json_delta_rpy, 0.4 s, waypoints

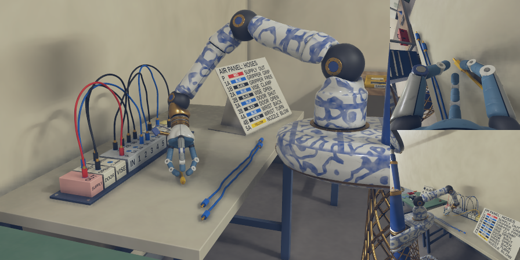R 510 58 37, -23 67 -71, 22 -67 -71, 23, tips 0 -19 147, 17 10 147, -17 10 147. Base. Camera 110 1279 530, 27 -92 -27, -96 -27 -3

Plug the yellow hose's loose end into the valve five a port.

{"arm": {"position": {"x": -2.5, "y": 5.8, "z": -24.1}, "rotation": {"roll": 0.0, "pitch": -0.1, "yaw": -0.1}, "thumb": {"thumb_x": 0.0, "thumb_y": -0.1, "thumb_z": 0.0}, "index": {"index_x": 0.5, "index_y": 1.4, "index_z": -0.2}, "middle": {"middle_x": -0.7, "middle_y": 1.3, "middle_z": -0.3}}}
